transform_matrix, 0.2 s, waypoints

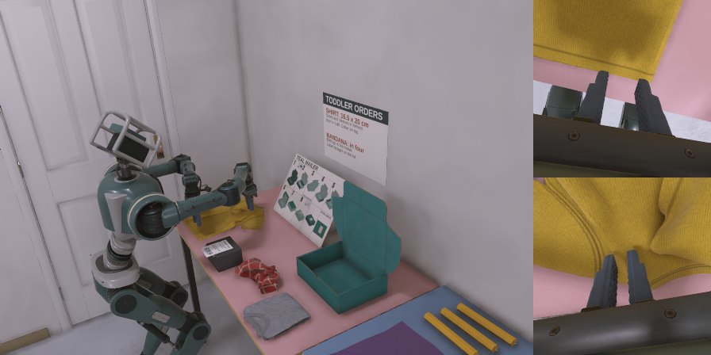R 566 -4 46, 9 0 -100, 2 100 0, 13. L 285 -13 72, 0 0 -100, -1 -100 0, 31. Base. Camera -291 -1728 1055, 44 80 -41, 85 -51 -8
right matrix: -0.996 0.022 0.091 0.566 0.022 1.000 -0.001 -0.004 -0.091 0.001 -0.996 0.046; gripper: 0.013
left matrix: 1.000 -0.008 0.001 0.285 -0.008 -1.000 -0.001 -0.013 0.001 0.001 -1.000 0.072; gripper: 0.031
base: 0.000 0.000 0.000

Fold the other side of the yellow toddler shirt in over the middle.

right matrix: -0.998 0.022 0.054 0.557 0.022 1.000 0.003 -0.047 -0.054 0.004 -0.999 0.063; gripper: 0.021
left matrix: 1.000 -0.005 0.003 0.285 -0.005 -1.000 0.006 -0.029 0.003 -0.006 -1.000 0.068
